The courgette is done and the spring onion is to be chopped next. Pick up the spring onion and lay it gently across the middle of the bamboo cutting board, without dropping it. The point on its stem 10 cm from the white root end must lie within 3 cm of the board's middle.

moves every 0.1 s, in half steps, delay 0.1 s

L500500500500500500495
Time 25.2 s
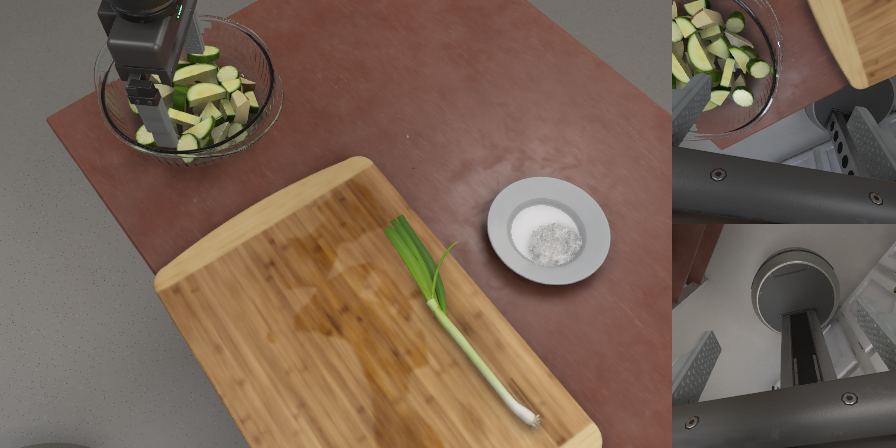C563 R437615232500600500487500401110e402516183 L456642362500600500487500401110e403550386

L500500500498500494500
L502502500493502484490
L504504502489504475500
L504508506486506469495
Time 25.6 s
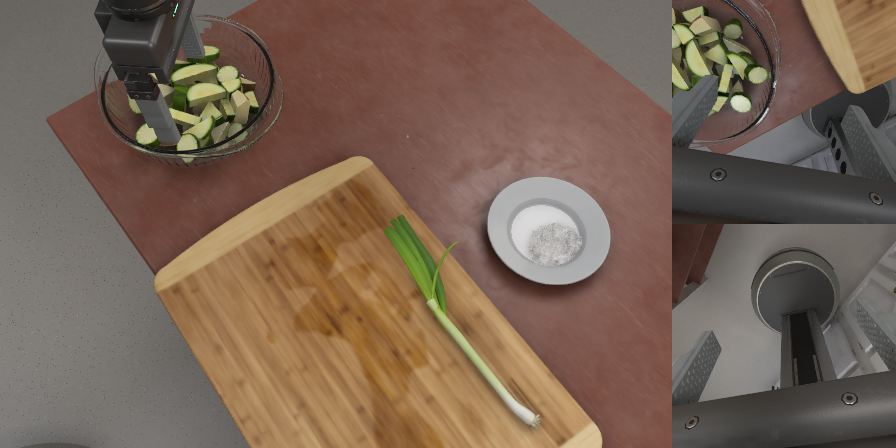C563 R437616232500600500487500401110e402516183 L456642362509599496485497401100e397554391

L506512508486508467500
L510516503486508469500e437604553
L518518497488510471495e448596541
L527520489488512471500e459574526
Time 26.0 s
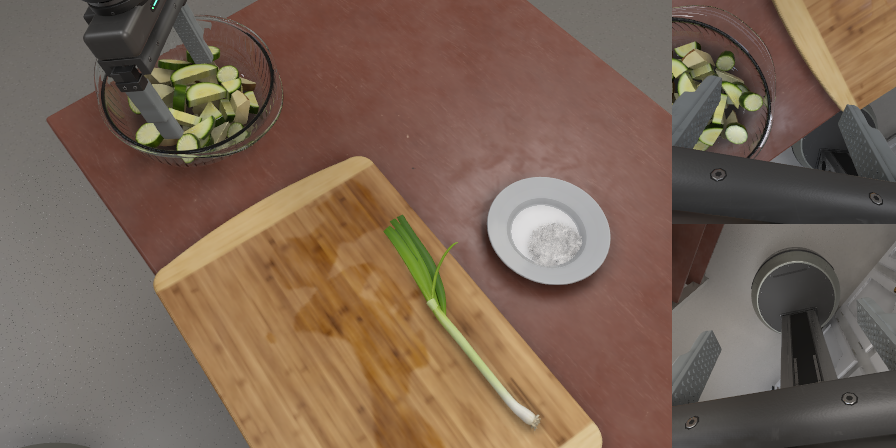C563 R437615233500600500487500401110e402516183 L458645363530594486479492403090e384574402

L539518478488516469495
L546516469490520470500
L550516465493524472495
L558516457495530478500
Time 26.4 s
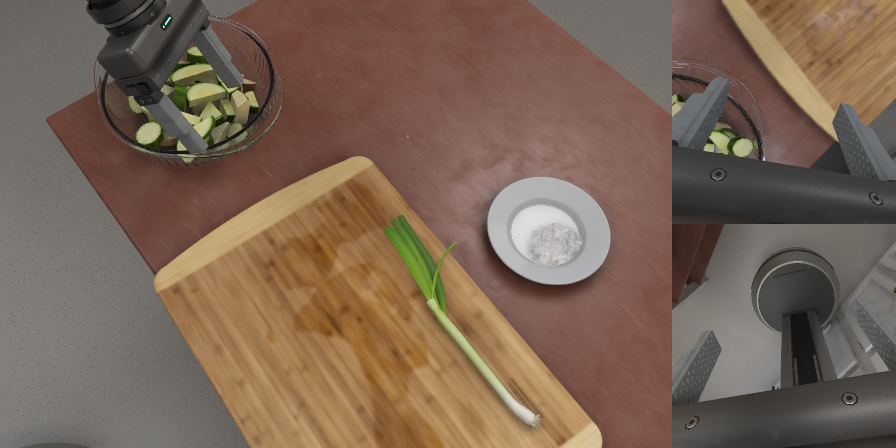C563 R437615232500600500487500401110e402516183 L467648358545585475464491407080e381582404

L564516453501532486495
L565518450506530496500e603666475
L563518451510528501495e620646454
L563516447512526505500e623580443
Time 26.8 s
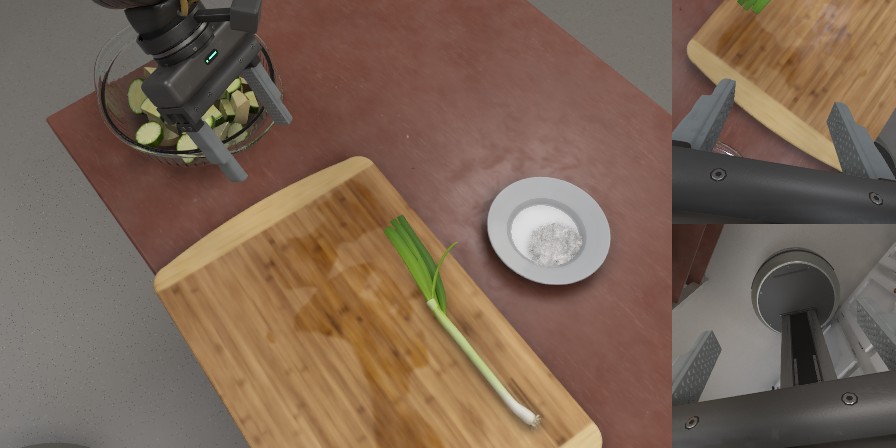C563 R437615233500600500487500401110e402516183 L479652349544583467445496416070e398608400

L561516445515524509500e615524444
L561514443517522511495e609482444
L567514440519522511500e613458436
L579518434519524513495e620448420
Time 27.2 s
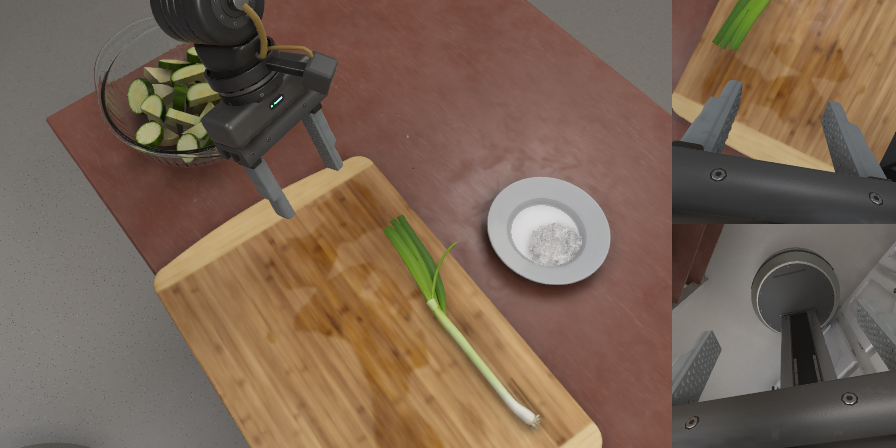C563 R437615232500600500487500401110e402516183 L492655338532589469432499427065e421608389

L584520431519522515500e619446404
L586522429519520515495e616448388
R500500498 L584524427517516513500e604448380
L584526427515514509500e593448369
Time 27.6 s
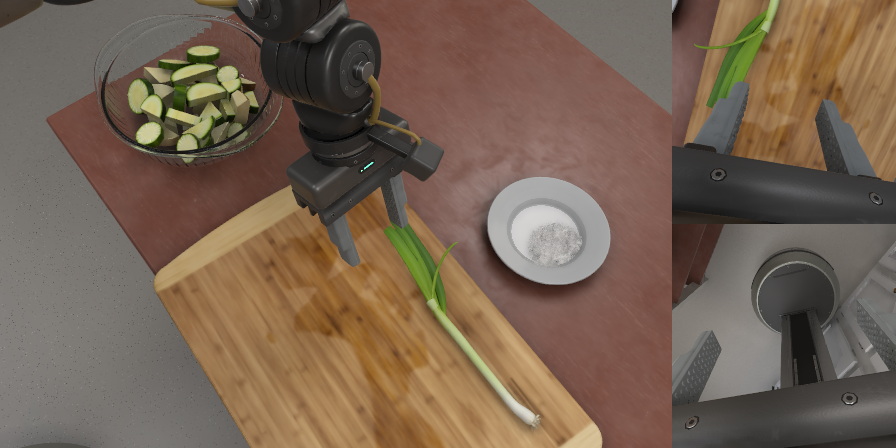C563 R437616232500600500487500401110e402516183 L509660324519595476422499437055e443598368

Re500498500 L584532429512512507500e581454358
L582536432510508505500e570468344
L567538446508506504500e553486365
L550528461504504502500e532494388
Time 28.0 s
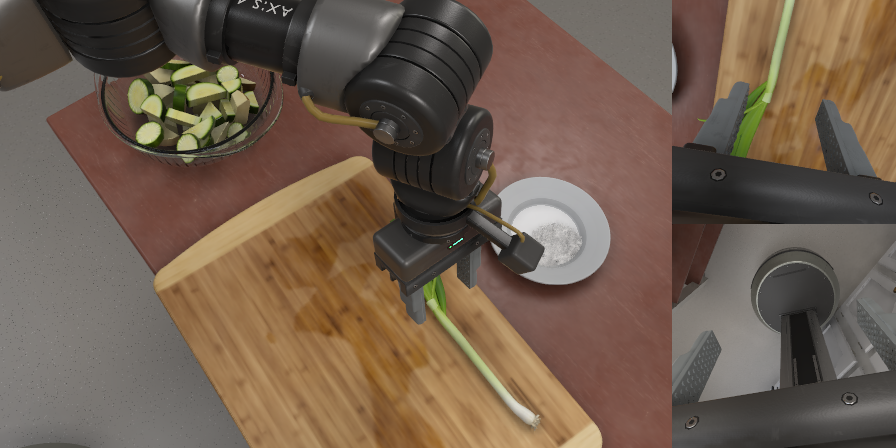C563 R437615232500600500487500401110e402516183 L525666312512598482418500443055e458590339

L525520481
hold
hold
hold
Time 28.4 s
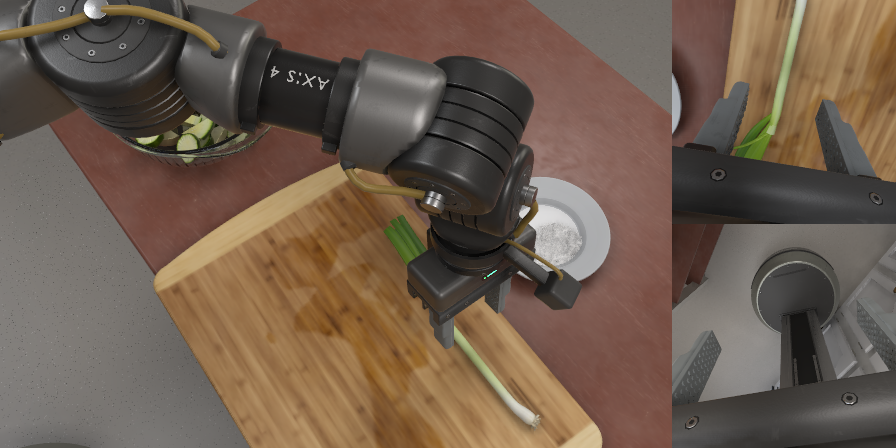C563 R437615232500600500487500401110e402516183 L528668309512598483417500444055e460591331

hold
hold
hold
L500500498
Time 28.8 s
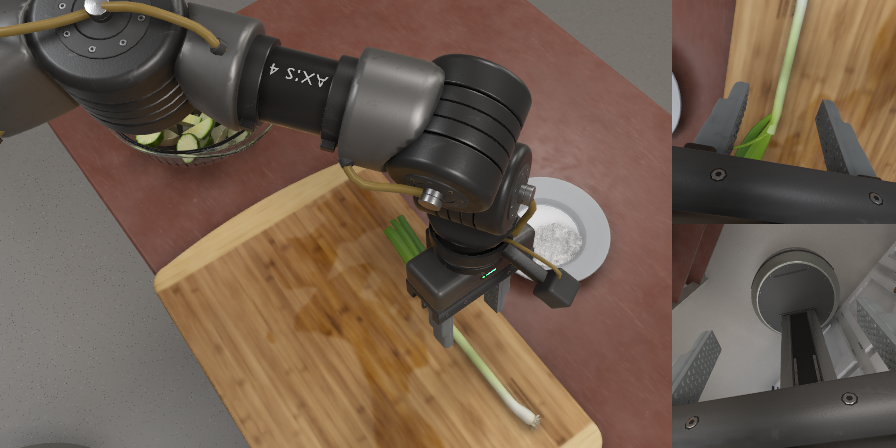C563 R437615232500600500487500401110e402516183 L528668309512598483418500443055e460591332

L498500498
hold
hold
hold
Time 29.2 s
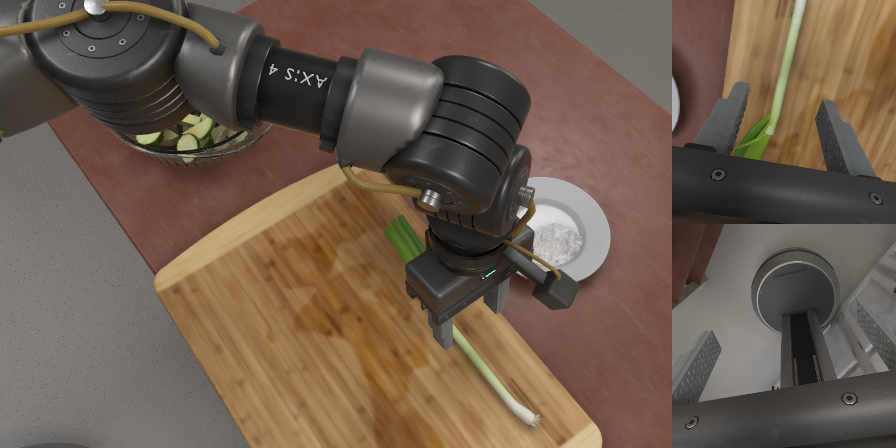C563 R437615232500600500487500401110e402516183 L528668309512598482418500443055e460591332

L506522492502500500479
L509546485
L511562481
L511558483
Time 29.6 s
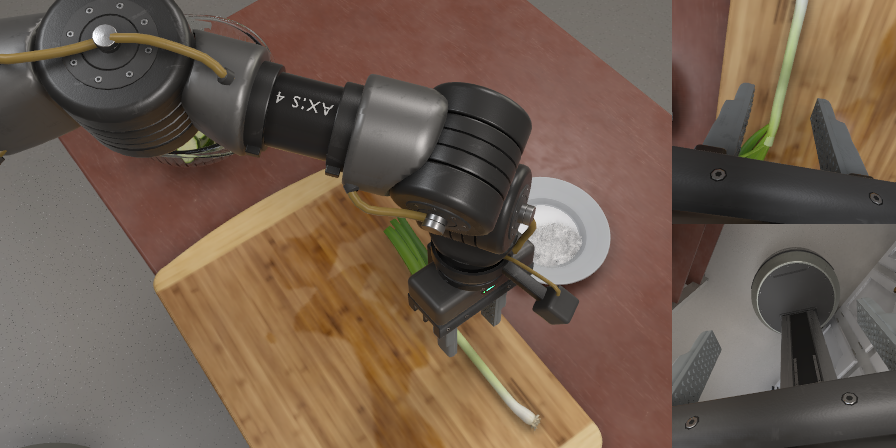C563 R437615232500600500487500401110e402516183 L530676307512598483418500443034e461596326

L507544490500502500500
L504530494
L502514498
L500506498
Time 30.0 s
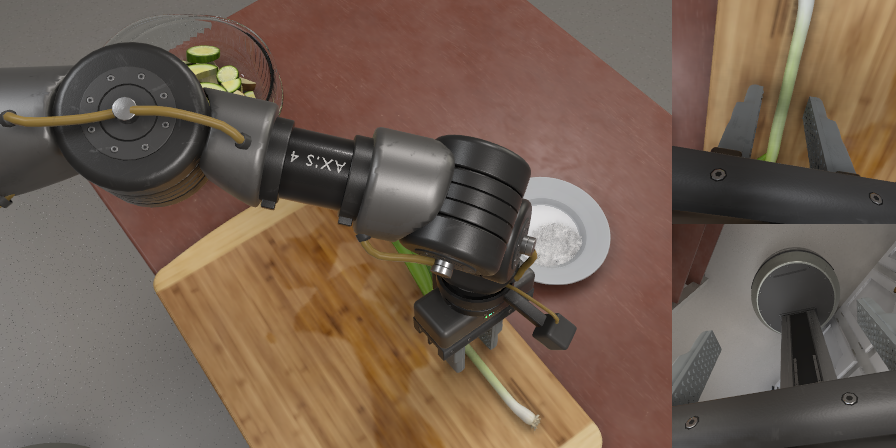C563 R437615232500600500487500401110e402516183 L531683305511598483417500444034e462601321

hold
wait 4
L500498502
hold
L500498502
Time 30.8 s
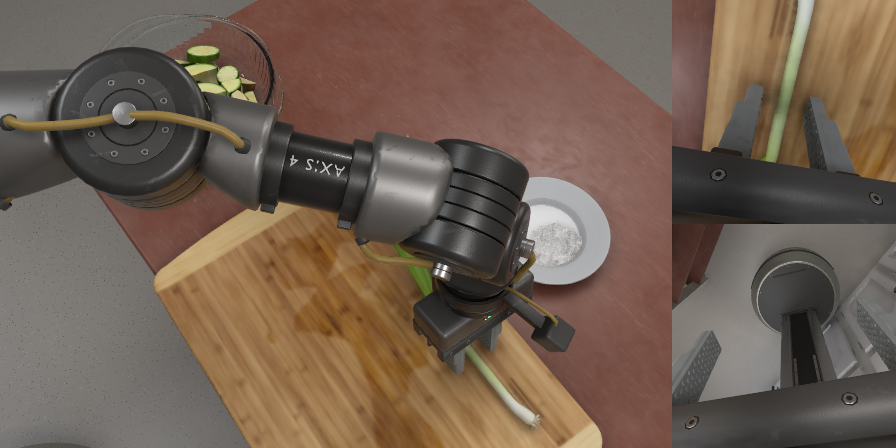C563 R437615232500600500487500401110e402516183 L531683306512598483417500444034e462601321

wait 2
L498500500500500500474
hold
L500500500
hold
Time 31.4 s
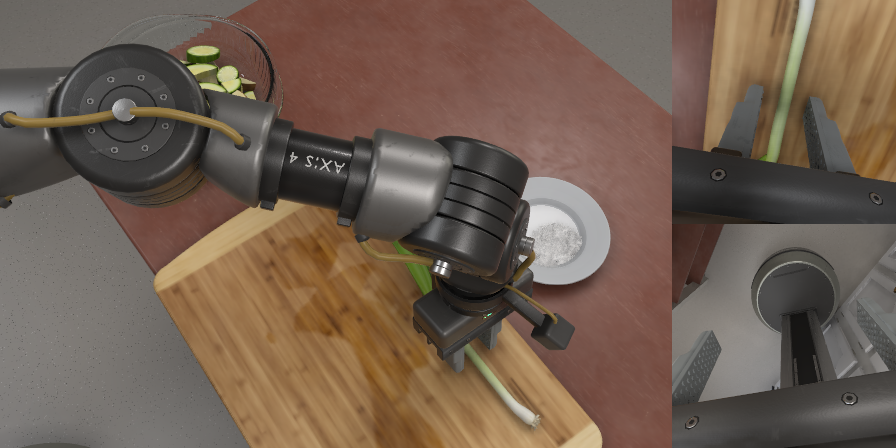C563 R437615232500600500487500401110e402516183 L531683306512598483417500444021e462601321

hold
L500500500500500500497
hold
hold
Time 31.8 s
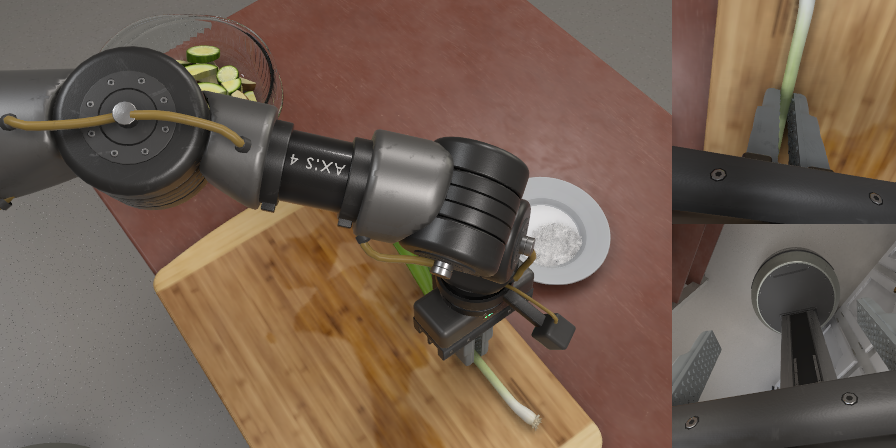C563 R437615232500600500487500401110e402516183 L531683306512598483417500444009e462601321

L498490500
L498474500
L494452500
L484432499
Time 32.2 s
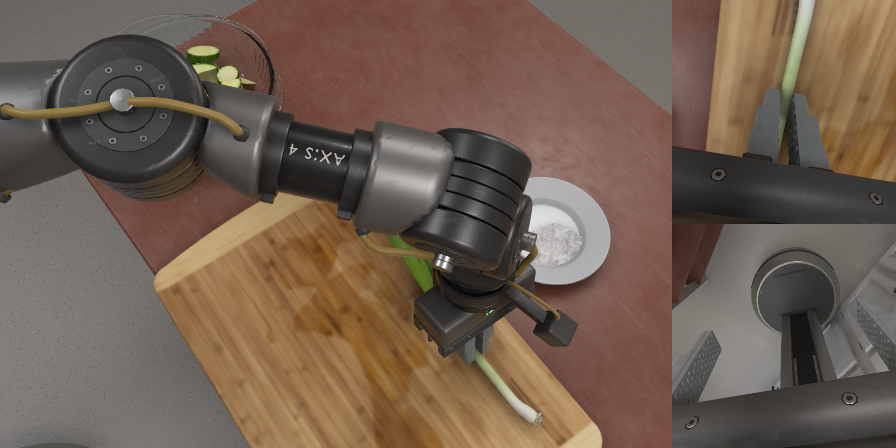C563 R437615232500600500487500401110e402516183 L530678306512598483417500444009e462598323

L476424499
L470432502
L474454503e489464549
L484478501e493478524
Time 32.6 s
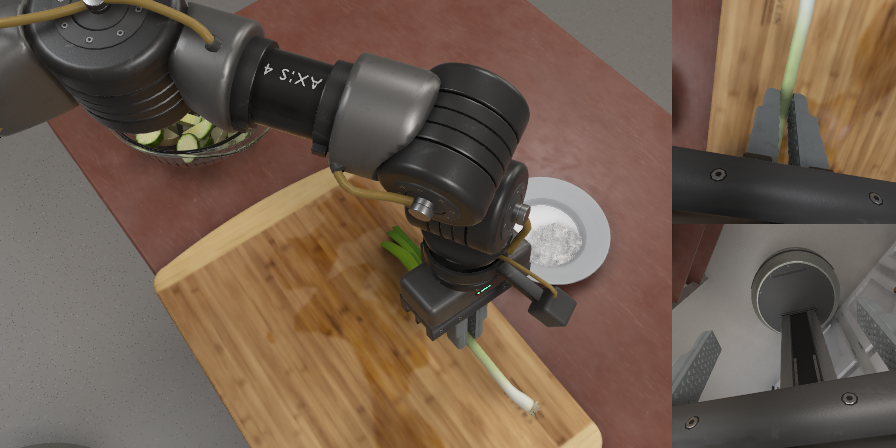C563 R437615232500600500487500401110e402516183 L525665306512598483417501444009e459589335

L496494498e498492506
Le500498500
hold
hold
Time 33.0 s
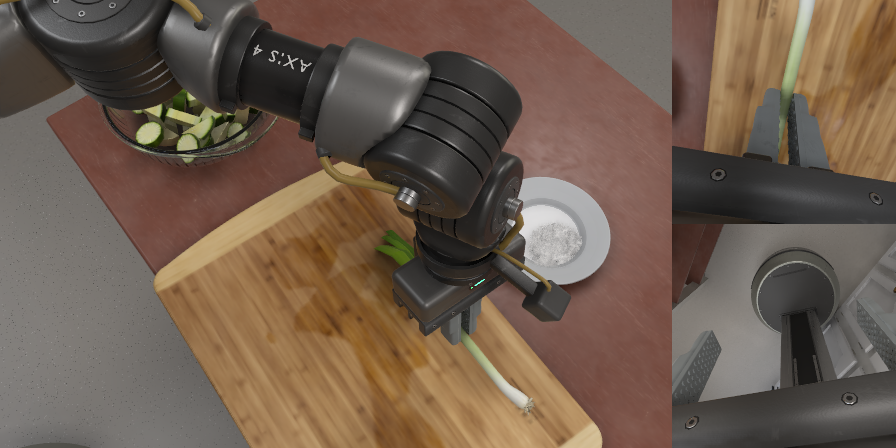C563 R437616232500600500487500401110e402516183 L525665306512598483417500444009e459588335

hold
L478498501
L458498500
L434502503e472492582
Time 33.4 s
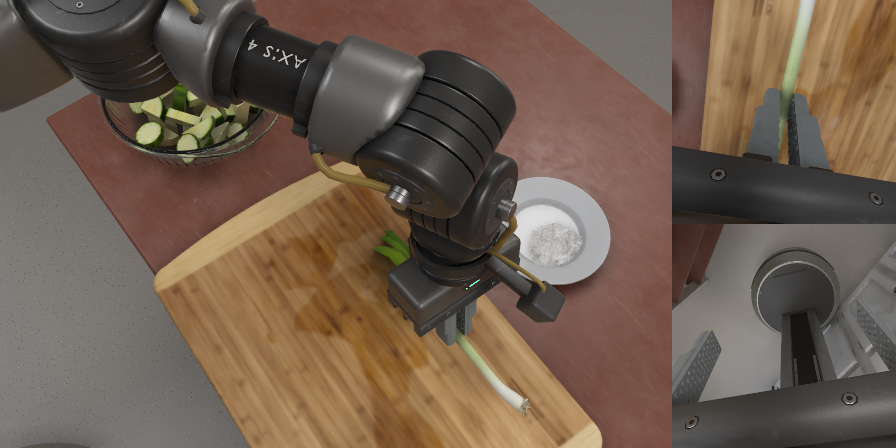C563 R437615232500600500487500401110e402516183 L521665306512598483417500444009e457588341

L420512504e468494582
L418530502
L428548502
L450560501
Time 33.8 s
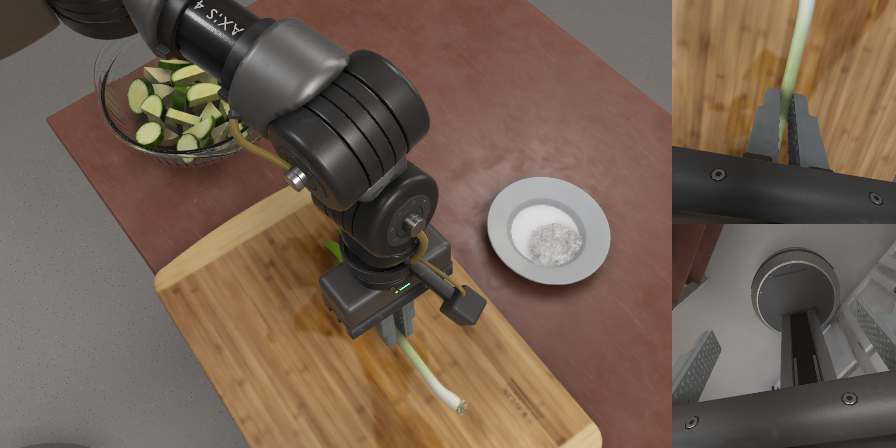C563 R437615232500600500487500401110e402516183 L506670306512598483417501444009e452589354

L470564500
L486556499
L494540500
L498522500
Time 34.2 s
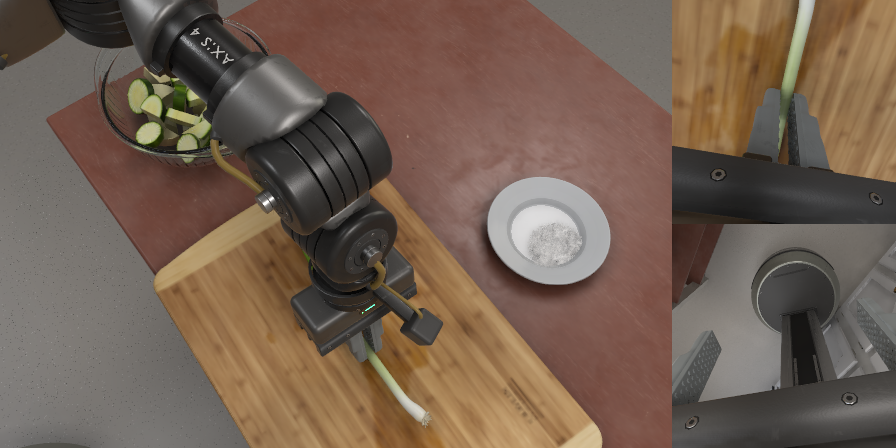C563 R437615232500600500487500401110e402516183 L502681306512598483417500444009e451596357

L498512500
hold
hold
hold
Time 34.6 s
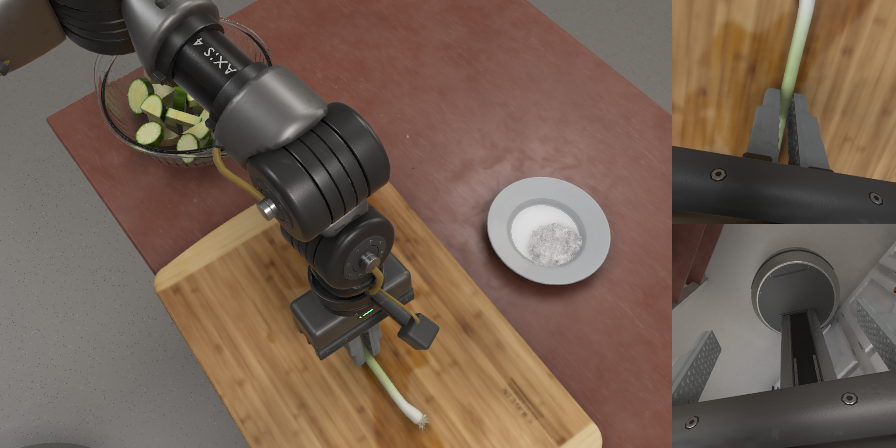C563 R437615232500600500487500401110e402516183 L502682306512598483417500444009e451597357

L500500500
hold
hold
L500500500500500500521
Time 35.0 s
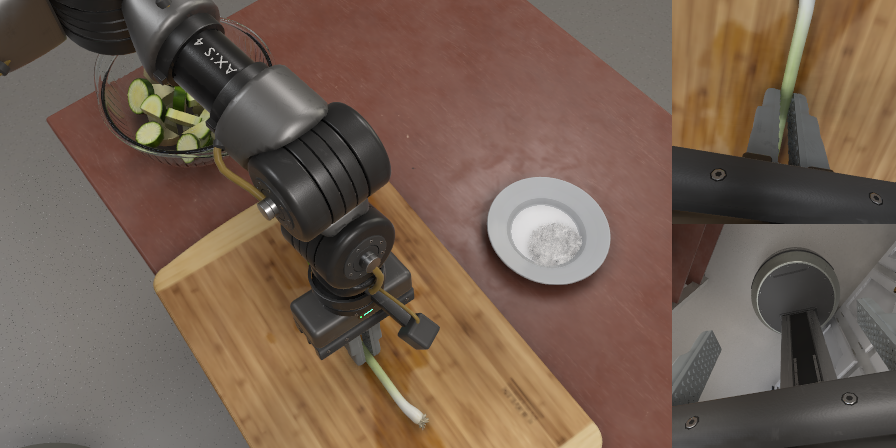C563 R437615232500600500487500401110e402516183 L502682306512598483417500444009e451597357

hold
hold
hold
L500498500500500500520
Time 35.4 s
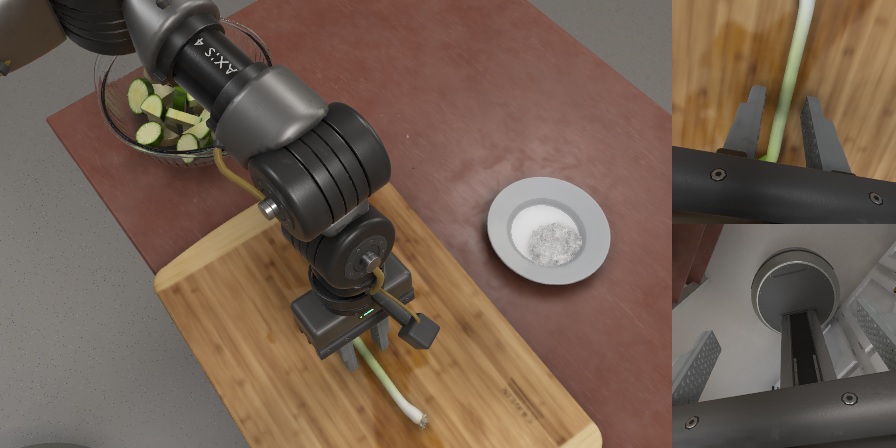C563 R437615232500600500487500401110e402516183 L502683306512598483417500444030e451597357

L498486502
L496466504500500500526
L492442508
L491422513
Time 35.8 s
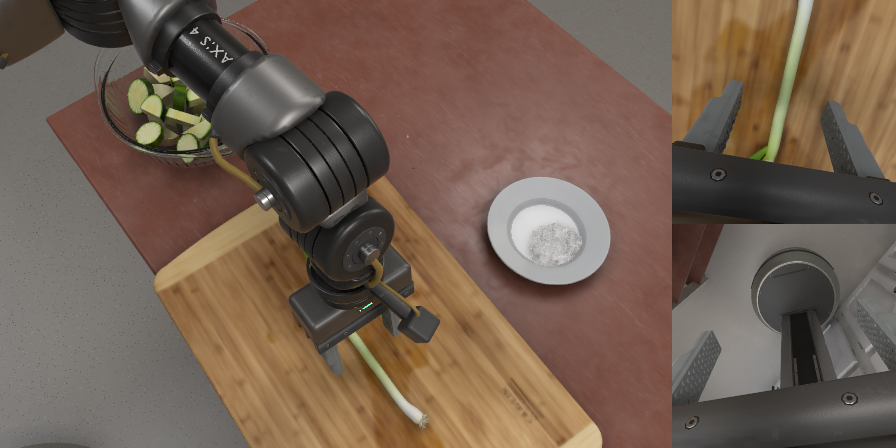C563 R437615232500600500487500401110e402516183 L502677307512598483417500444070e450594358

L489404519e483434521
L489394519e481412515
L489404517e480412509
L491430513e482440509
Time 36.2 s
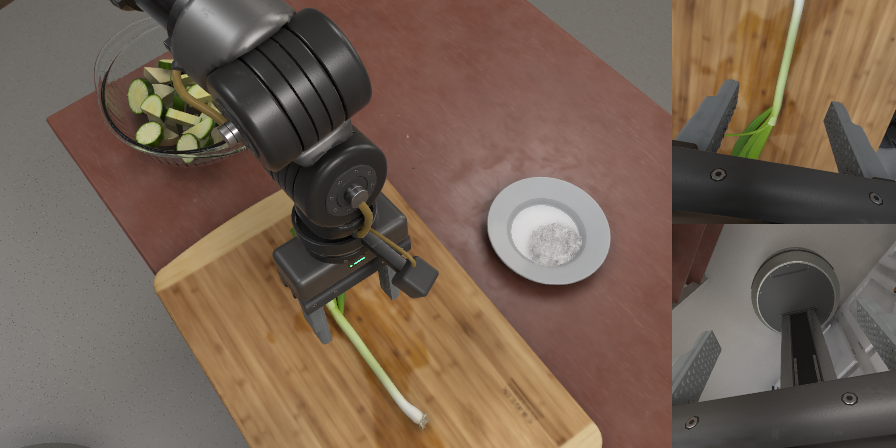C563 R437615232500600500487500401110e402516183 L499657310512598483417500444070e446579362

L494460506
hold
hold
hold
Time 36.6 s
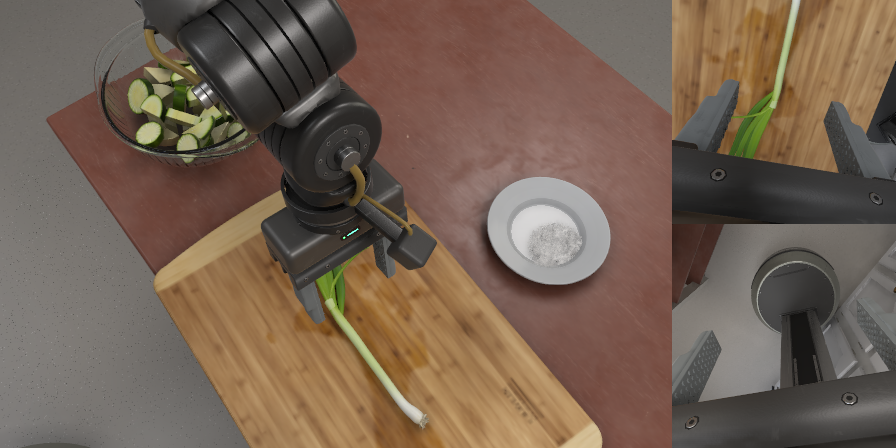C563 R437615232500600500487500401110e402516183 L499652311512598483417500444070e445575362

L500500500
hold
hold
hold
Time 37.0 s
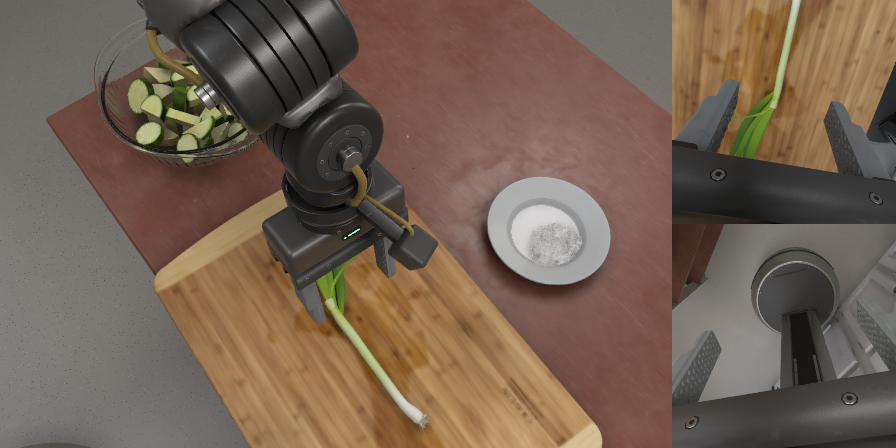C563 R437615232500600500487500401110e402516183 L499652311512598483417500444070e445575362

hold
hold
hold
hold
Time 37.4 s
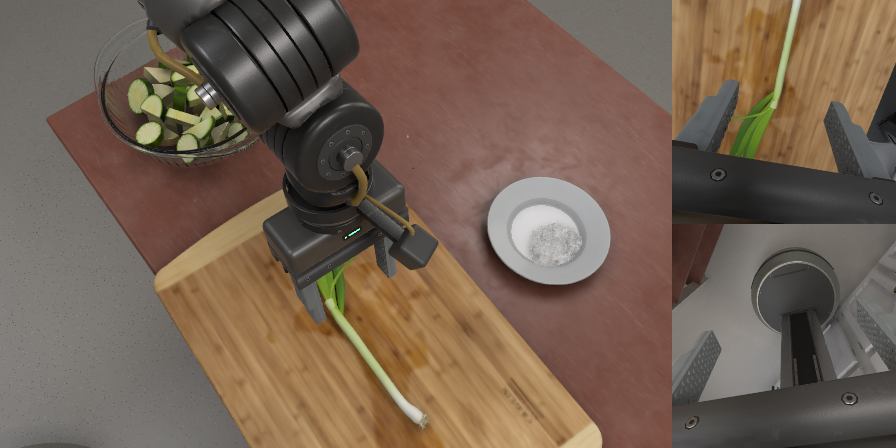C563 R437615232500600500487500401110e402516183 L499652311511598483417500444070e445575362

hold
hold
hold
hold
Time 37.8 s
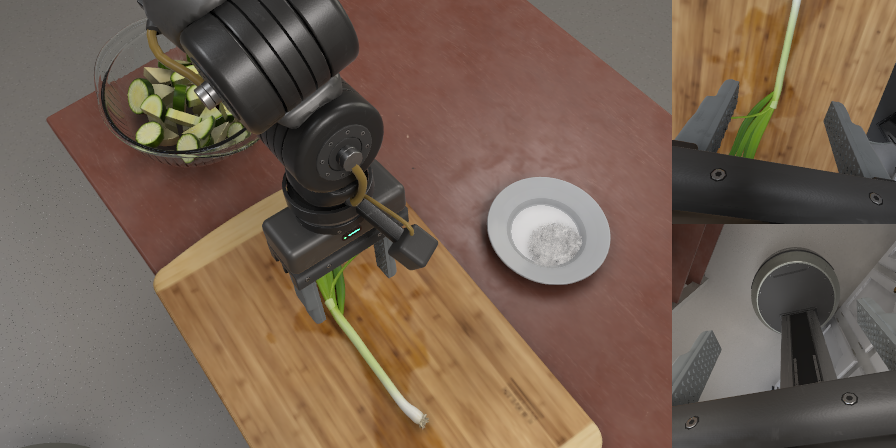C563 R437615232500600500487500401110e402516183 L499652311512598483417500444070e445575362

done
